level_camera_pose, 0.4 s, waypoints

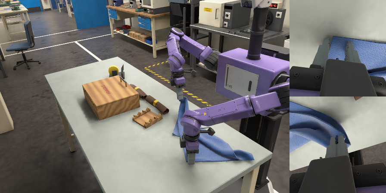R 149 644 1129, 8 99 -12, -17 13 98, 4. L 146 750 767, 0 100 6, 0 -6 100, 36. Base. Camera 1644, -4 48 87, 100 8 0
R537661532508599488483513598004 L537688442500600506500494600036 B500500500

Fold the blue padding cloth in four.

R537661532508599488483513598000 L537689442500600506499494600026
